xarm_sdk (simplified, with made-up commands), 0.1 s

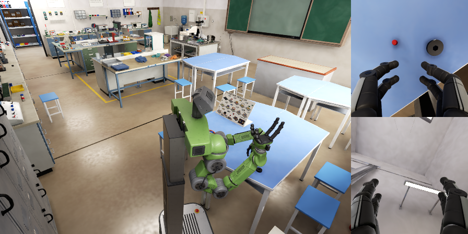R 325 -240 693, -8 -9 99, -99 -8 -9, 126, tips 18 -74 147, 18 74 147, -18 74 147, -18 -74 147. L 598 142 81, -1 0 -100, -10 -100 0, 47, tips 18 32 146, 18 -31 146, -18 -31 146, -18 31 147. Base. Camera -294 -953 1233, 17 84 -51, 98 -20 0
right.set_servo_cartesian([325.2, -239.7, 693.2, -5.3, -4.5, 94.9])
right.set_gripper_position(850)
right.move_thumb(18.4, -73.9, 146.6)
right.move_index(18.4, 73.8, 146.7)
right.move_middle(-18.4, 73.8, 146.7)
right.move_ring(-18.4, -73.8, 146.7)
left.set_servo_cartesian([597.8, 142.2, 80.8, -179.9, 0.8, -5.7])
left.set_gripper_position(315)
left.move_thumb(18.1, 31.8, 146.4)
left.move_index(18.4, -31.0, 146.3)
left.move_middle(-18.4, -31.0, 146.3)
left.move_ring(-18.4, 31.4, 146.5)
base.move(0.0, 0.0, 0.0)

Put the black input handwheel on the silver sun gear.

right.set_servo_cartesian([325.3, -240.0, 693.0, -5.3, -4.4, 94.9])
right.move_thumb(18.4, -73.8, 146.7)
right.move_index(18.4, 73.6, 146.7)
right.move_middle(-18.4, 73.6, 146.7)
right.move_ring(-18.4, -73.6, 146.7)
left.set_servo_cartesian([624.5, 95.9, 69.7, -180.1, -0.1, -9.7])
left.set_gripper_position(317)
left.move_thumb(18.1, 31.9, 146.3)
left.move_index(18.4, -31.2, 146.3)
left.move_middle(-18.4, -31.1, 146.2)
left.move_ring(-18.4, 31.8, 146.5)
base.move(-0.1, -0.1, 0.0)
